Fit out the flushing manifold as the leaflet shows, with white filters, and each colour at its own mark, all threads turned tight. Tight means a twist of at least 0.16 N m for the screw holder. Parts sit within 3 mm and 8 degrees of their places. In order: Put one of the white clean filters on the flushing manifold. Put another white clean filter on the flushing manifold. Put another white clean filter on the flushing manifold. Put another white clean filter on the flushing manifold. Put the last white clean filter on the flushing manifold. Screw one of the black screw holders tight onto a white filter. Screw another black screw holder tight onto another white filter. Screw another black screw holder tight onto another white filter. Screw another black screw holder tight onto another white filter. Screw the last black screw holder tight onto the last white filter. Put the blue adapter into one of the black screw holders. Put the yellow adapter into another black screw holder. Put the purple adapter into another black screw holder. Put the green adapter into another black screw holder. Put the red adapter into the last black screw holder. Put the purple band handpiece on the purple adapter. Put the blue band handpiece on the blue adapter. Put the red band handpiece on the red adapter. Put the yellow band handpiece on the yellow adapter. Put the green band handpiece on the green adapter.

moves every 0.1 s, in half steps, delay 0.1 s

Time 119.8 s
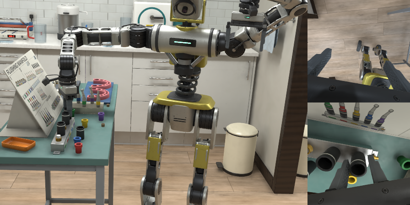C517 R417640645500600500446500584038e411571715 L585559614500600500404500527110e641519657

R500500500500382500500
R500500500500380500500
R500500500500380500500
R500500500500382500500
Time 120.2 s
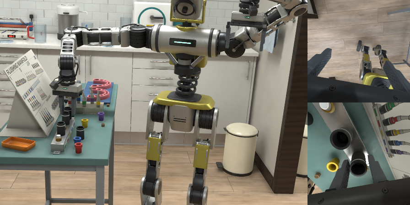C517 R417640645500600500401500510038e411571715 L585559614500600500404500527110e641519657

R500500500500382500500
R500500500500382500500e498492499
R500500500500382500500
R500500500500380500500
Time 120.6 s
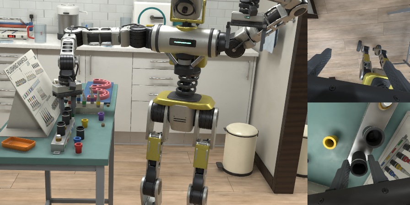C517 R417640645500600500429500429038e411571715 L585559614500600500404500527110e641519657

R500500500500380500500
R500500500500382500500
R500500500500382500500
R500500500500382500500
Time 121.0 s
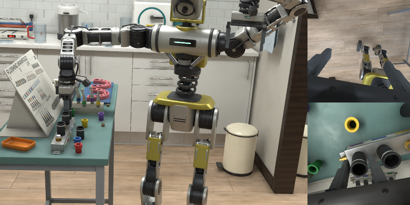C517 R418640645500600500511500401038e411571715 L585559614500600500404500527110e641519657

R500500500500408500462
R500500500500456500500
R500500500500488500500
hold
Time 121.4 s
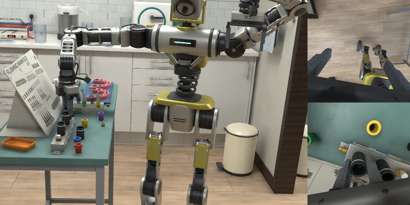C517 R418640644500600500560500420029e411571715 L585559614500600500404500527110e641519657

R499500502500528500500
R499500502500576500500e499492502
R499500502500608500500
R499500502500618500500
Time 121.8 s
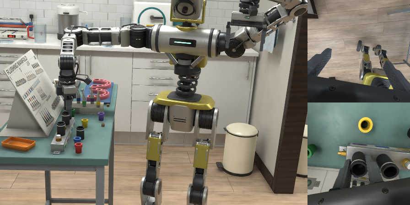C517 R418640644500600500528500404029e411571715 L585559614500600500404500527110e641519657

R499500502500620500500
R499500502500620500500
R499500502500620500500
R499500502500620500500
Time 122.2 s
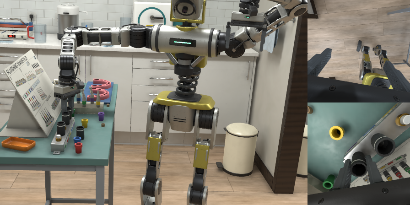C517 R418640644500600500443500418029e411571715 L585559614500600500404500527110e641519657

R499500502500620500500
R500500503500620500500
R500500503500620500500e499494502
R500500503500620500500
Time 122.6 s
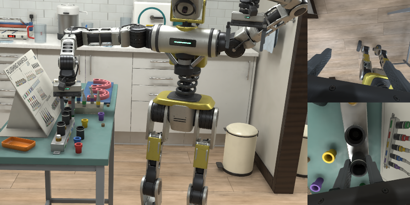C517 R418640644500600500400500493029e411571715 L585559614500600500404500527110e641519657

R500498503500620500500
R500498503500620500500
R500498503500620500500
R500498503500620500500
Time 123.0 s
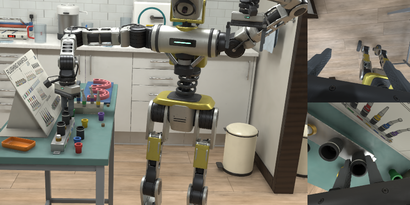C517 R417640644500600500432500574029e411571715 L585559614500600500404500527110e641519657

R500498503500618500500
R502498501500618500500
R502498501500620500500e499492502
R502498501500620500500
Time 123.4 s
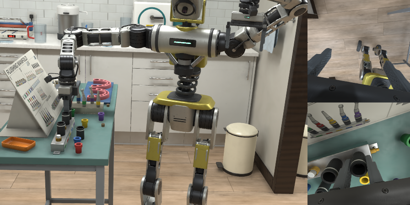C517 R417640644500600500515500599029e411572715 L585559614500600500404500527110e641519657

R502498501500620500500
R502498501500620500500
R500498500500592500500
R500498500500544500500
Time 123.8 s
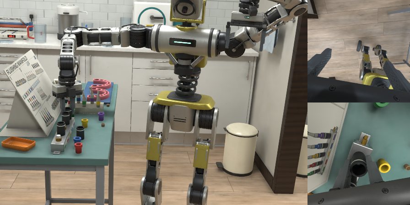C517 R417641644500600500585500552029e411571715 L585559614500600500404500527110e641519657

hold
hold
R500498500500500500510
R500498500500500500509
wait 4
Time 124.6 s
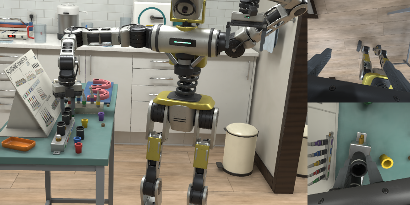C517 R417641644500600500590500543029e411571715 L585559614500600500404500527110e641519657

R502500501500492500500
R500500500500452500500
R499500502500406500500
R500500500500386500500
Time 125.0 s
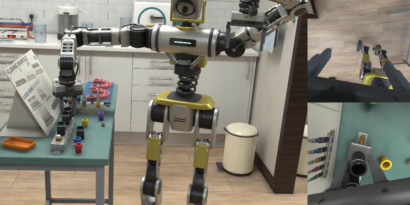C517 R418640644500600500583500556038e411571715 L585559614500600500404500527110e641519657

R500500500500382500500
R500500500500382500500
R500500500500382500500e499494502
R500500500500382500500
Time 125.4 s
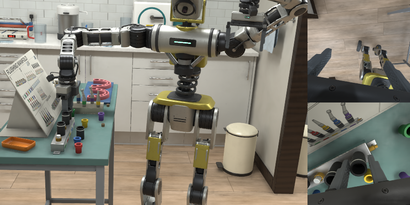C517 R417640645500600500511500599038e412572715 L585559614500600500404500527110e641519657

R500500500499382502500
R500502500500382500500
R500500500500382500500
R500500500500382500500
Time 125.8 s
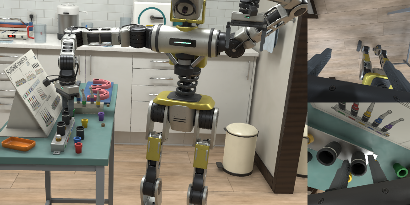C517 R417640645500600500430500571038e411571715 L585559614500600500404500527110e641519657

R500500500500382500500e499492502
R500500500500382500500
R500498500500382500500
R500500500500382500500
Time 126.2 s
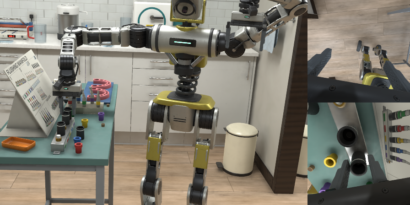C517 R417640644500600500400500490038e411570715 L585559614500600500404500527110e641519657

R500500500500382500500
R500500500500382500500
R500500500500388500462
R500500500500430500500
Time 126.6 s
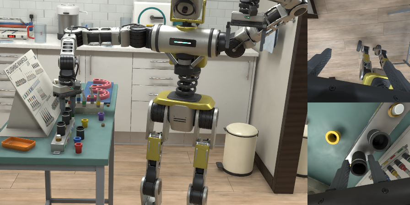C517 R418640644500600500445500417038e411571715 L585559614500600500404500527110e641519657

R500500500500476500500
hold
R500500503500508500500
R500500503500550500500
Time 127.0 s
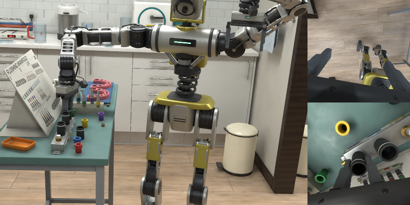C517 R417640644500600500473500404029e411571715 L585559614500600500404500527110e641519657

R499500502500594500500
R499500502500614500500e498492499
R499500502500620500500
R500500500500620500500
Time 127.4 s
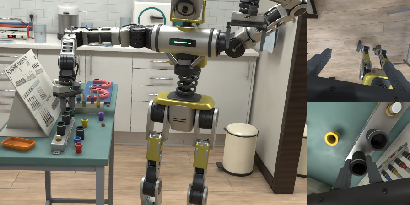C517 R417640644500600500425500434029e411571715 L585559614500600500404500527110e641519657

R500500503500620500500
R500500503500618500500
R499500502500618500500
R499500502500618500500
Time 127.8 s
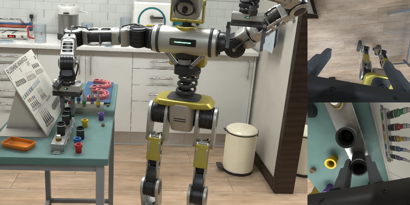C517 R417640644500600500402500517029e411571715 L585559614500600500404500527110e641519657

R499500502500618500500
R499500502500620500500
R499500502500620500500
R499500502500618500500e499494502
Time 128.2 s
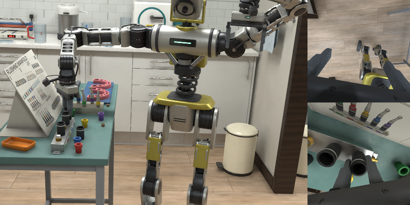C517 R418640644500600500451500587029e411572715 L585559614500600500404500527110e641519657

R499500502500618500500
R499500502500618500500
R499500502500616500500
R499498502500604500500
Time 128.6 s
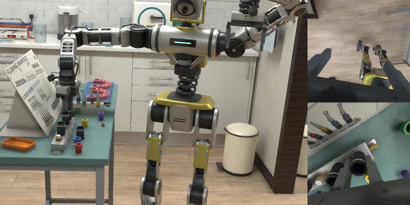C517 R418640644500600500537500593029e411571715 L585559614500600500404500527110e641519657

R499498502500588500500
R502498501500566500500
R501500498500546500500
R501500498500526500500
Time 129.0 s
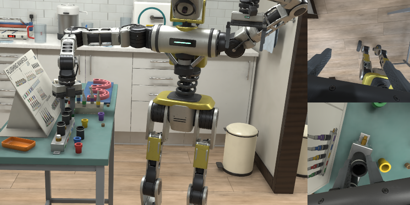C517 R417640645500600500585500553030e411572715 L585559614500600500404500527110e641519657

hold
hold
R500500500500502500500
hold
R500500500500502500511
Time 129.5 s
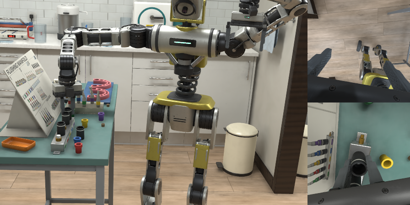C517 R417640644500600500590500543029e411572715 L585559614500600500404500527110e641519657

hold
hold
hold
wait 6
R500476500
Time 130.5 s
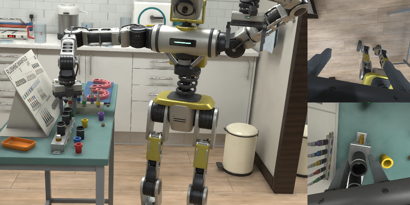C517 R417640644500600500591500542040e411572715 L585559614500600500404500527110e641519657

R500452503
R502440515500496500500
R505442534500494500500
R504452562500492500500
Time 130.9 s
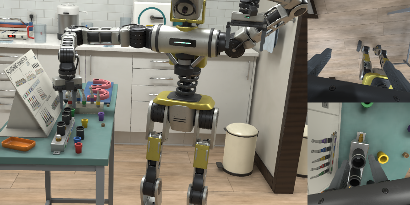C517 R418632646500600500590500543040e411570718 L585559614500600500404500527110e641519657

R503466588500488500503
R502476600501484498500
R500484606501482498500
R495490605500482500500e535494605
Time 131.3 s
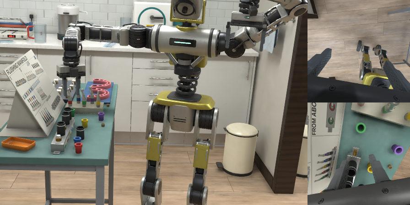C517 R419624663500600500586500551043e414567735 L585559614500600500404500527110e641519657

R490494606500484500500e545500603
R483498605501482498500e553498597
R477502602501482498500e560492590
R472504601502482501500e565496584
